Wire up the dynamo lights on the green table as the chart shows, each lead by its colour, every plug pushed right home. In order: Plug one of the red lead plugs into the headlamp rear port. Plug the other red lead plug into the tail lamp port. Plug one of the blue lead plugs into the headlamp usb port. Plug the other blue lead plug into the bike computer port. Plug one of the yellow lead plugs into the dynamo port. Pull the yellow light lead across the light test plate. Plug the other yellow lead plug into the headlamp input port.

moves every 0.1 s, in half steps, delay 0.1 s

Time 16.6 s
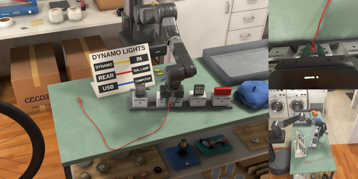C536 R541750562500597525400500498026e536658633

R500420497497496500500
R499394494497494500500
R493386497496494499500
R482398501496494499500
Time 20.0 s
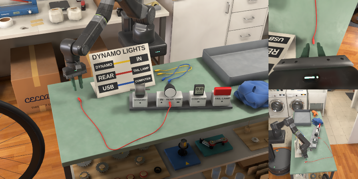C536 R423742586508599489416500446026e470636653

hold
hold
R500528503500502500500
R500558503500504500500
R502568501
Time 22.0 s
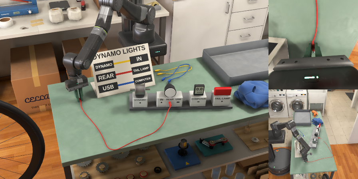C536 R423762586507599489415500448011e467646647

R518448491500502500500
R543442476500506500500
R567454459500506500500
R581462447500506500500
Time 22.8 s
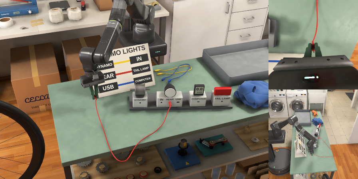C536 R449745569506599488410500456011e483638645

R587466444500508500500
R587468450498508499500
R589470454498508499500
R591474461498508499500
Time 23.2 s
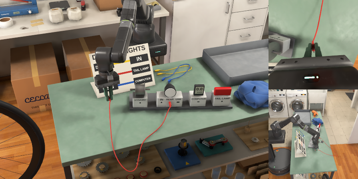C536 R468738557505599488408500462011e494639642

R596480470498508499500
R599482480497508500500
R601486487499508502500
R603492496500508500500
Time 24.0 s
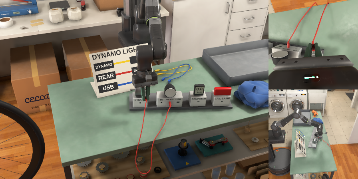C536 R513733551504599486404500474011e518636642

R609498509498508499500
R609498509498510499500
R607498507500510500500
R607498507500508500500
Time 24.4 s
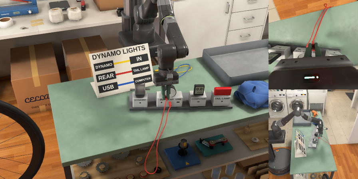C536 R537733552503599486402500481011e530635645

R607498507498508499500
R606498509498508499500
R606498509500508500500
R607500507500508500500
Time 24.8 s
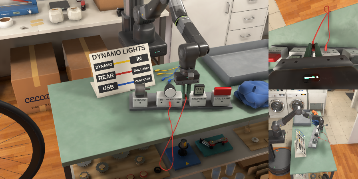C536 R561733554502599485401500487011e543638647

R607498507498508499500
R606498509498508499500
R606498509498508499500
R606500506498508499500
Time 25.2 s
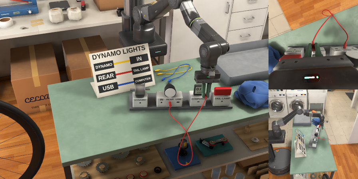C536 R585733556501599485400500494011e555644648

R600498507500508500500
R582498507500506500500
R559498507498504499500
R529498503
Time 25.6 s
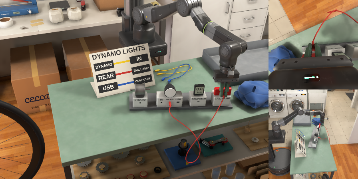C536 R605734557500599484400499499011e567654649

hold
hold
hold
R499498502
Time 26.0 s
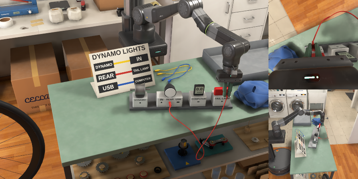C536 R608734557500599484400500500011e569656649

hold
hold
hold
hold
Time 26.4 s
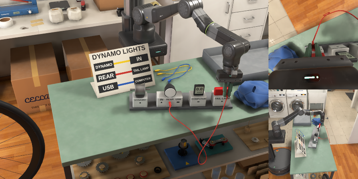C536 R608734557500599484400500500011e569657649

hold
hold
hold
hold
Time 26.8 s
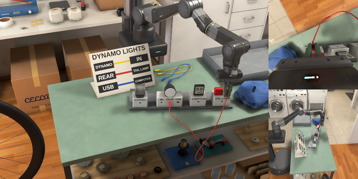C536 R608734557500599484400500500011e569657649

hold
hold
hold
hold
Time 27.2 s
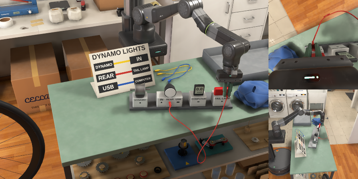C536 R608734557500599484400500500011e569657649

hold
hold
R497526507503500500500
R495554509506500499500
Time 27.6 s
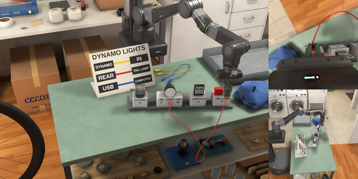C536 R608734557500599484400500500011e569657649

R495564506
R496556505
R499540504
R499526504
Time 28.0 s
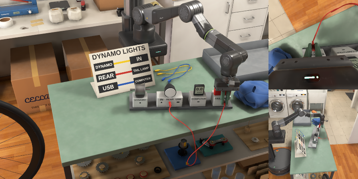C536 R607748558500599487400500500011e570661647

R498514506
R498506509
R498500512
R496498515
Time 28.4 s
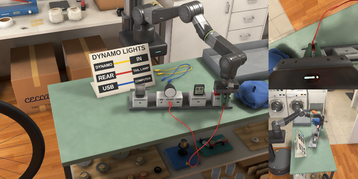C536 R608751560500599486400500500011e571662647

R497496516
R499496517
R498496519
R498498522
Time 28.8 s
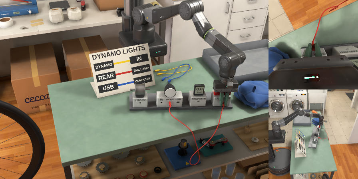C536 R607751561500599485400500500011e570659649

R498498519504500501500
hold
R498498509
R499498504
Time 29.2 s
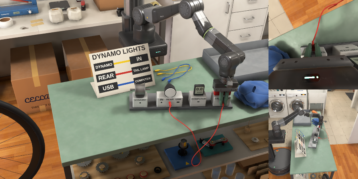C536 R607751563500599485400500500011e570657649

R499498502
hold
R499496502
hold
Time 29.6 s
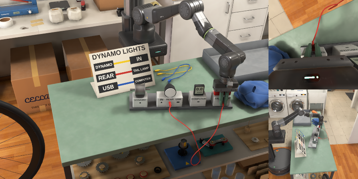C536 R607751563500599486400500500011e571658649

hold
R499496502500500500515
hold
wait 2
R499496502501500498500
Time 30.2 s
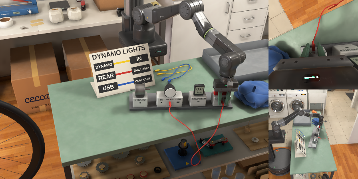C536 R607751563500599486400500499026e571658649

R498472499501492498500
R498438496501482496500
R496410499502474494500
R492400504503464493500
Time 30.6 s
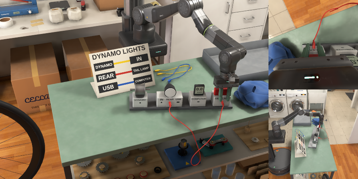C536 R608742562503599487401502490026e569656649

R481418520505454491500
R467448540505448491500
R455480559508444491500
R448498571510440490500
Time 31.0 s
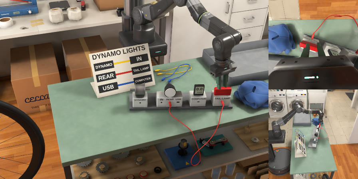C536 R602727568513599494411509456026e562642653

R444506576512436492500
R441508576511436493500
R440508577512436494500
R439506579513436497500
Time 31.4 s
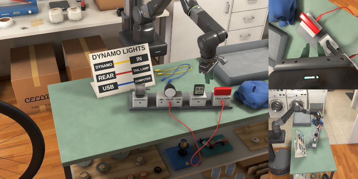C536 R590729584518598510442519421026e553631657

R439508579514436499500
R438508576513436500500
R437508575514436501500
R434506575515434504500
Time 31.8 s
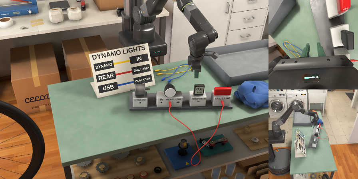C536 R576730601511596526486528405026e548625661

R434508575513434506500
R434508575512436507500
R432506574511436509500
R433506570511436509492
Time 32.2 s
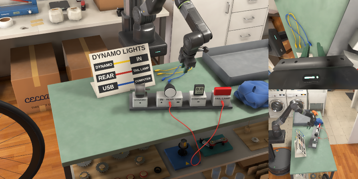C536 R562732617491593536531537413026e547620665

R442518559510436510500
R453530545507440511500
R471534526505452509500
R486532511504466508500
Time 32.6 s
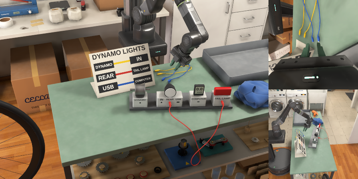C536 R550737628468589533564546438026e549617670

R493522502502482504500
hold
hold
hold
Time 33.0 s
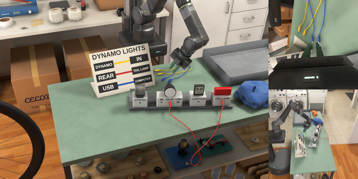C536 R549741629462588530569548446018e552620669

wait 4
R497500503
R496500502
hold
hold
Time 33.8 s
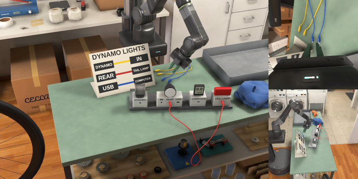C536 R549741629463588530569548446018e552620669

hold
R500524503500498500500
R500548503499496502500
R500556500
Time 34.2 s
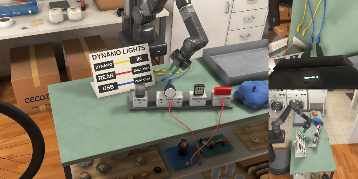C536 R549745629462588529570548447018e553621668

R500550500498498499500
R499542502
R499534502
R500528500
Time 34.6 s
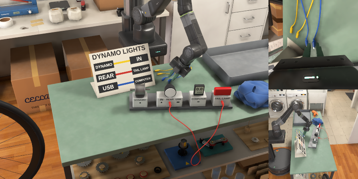C536 R549756629462588529570548448018e557627663

R500520500
R499510502
hold
R495502503
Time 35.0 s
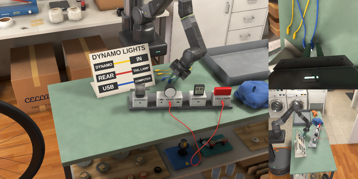C536 R549759629462588528570548447018e558630661

R492502507
R491502508
R492504507
R492504507
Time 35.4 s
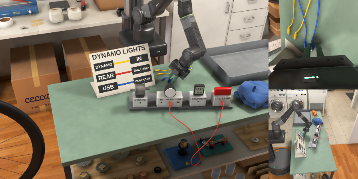C536 R548759629461588528570548448019e558630661

R492504507
R492506507
R492506507
R493506505
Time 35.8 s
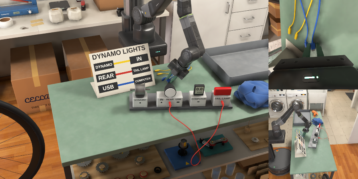C536 R546759631461588529570548448019e557630661

R495504503498500499497
hold
hold
R496504505500500500496
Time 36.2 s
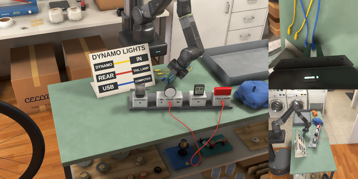C536 R546760631462588528571547447017e557629661

R495504506498500499508
R493504505489500488500
R492506507477498474500
R492506507471498469500
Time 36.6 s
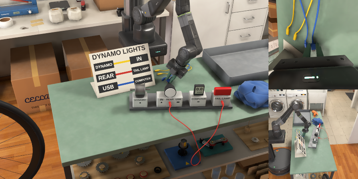C536 R546760631468592522574539445017e556627662

R493506505469498472500
R496504502465498474500
R497504503465498477500
R497506503479500485500
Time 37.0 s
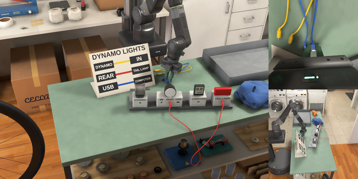C536 R545761631489599497580507440017e549619668

R500506503
hold
hold
R499496502
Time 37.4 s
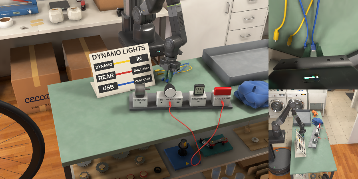C536 R545762632494599491580500440017e548617669

R499490502
R499490502
hold
hold
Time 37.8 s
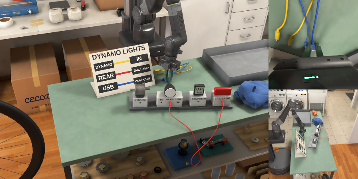C536 R545761632494599492580500440017e547616670

hold
R501468496500504500490
R503440484498512499500
R507434457500532500500
R514440429500552500500
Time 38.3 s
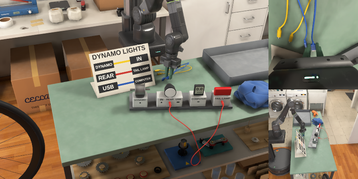C536 R545754630494599491577499437017e544612674

R517444413500562500500
R517446409500566500500
R517446409500566500500
R517446409500566500500
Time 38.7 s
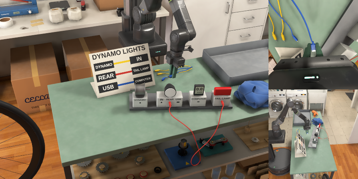C536 R549741612491599495542500409016e542612673

R519446410500566500500
R519446410500568500500
R519444410500568500500
R519446410498566499500
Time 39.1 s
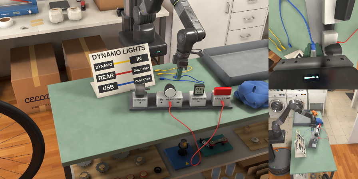C536 R554729591489599501492500400016e542618665

R519446410498566499500
R518448411500566500500
R518462417500566500500
R516480426498566499500
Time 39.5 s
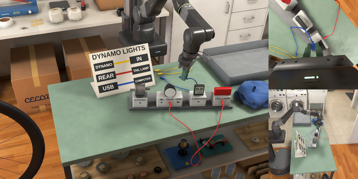C536 R558717571491599506443500417016e544630654

R514502439498566499500
R512524453500566500500
R508548468500566500500
R506566479498564499500
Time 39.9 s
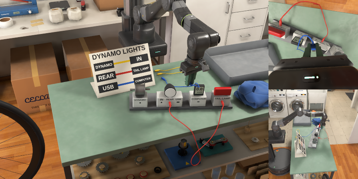C536 R562717557495599510410500456016e546647642

R502566491498554499500
R501554498499538502500
R502530501499520502500
R500508503
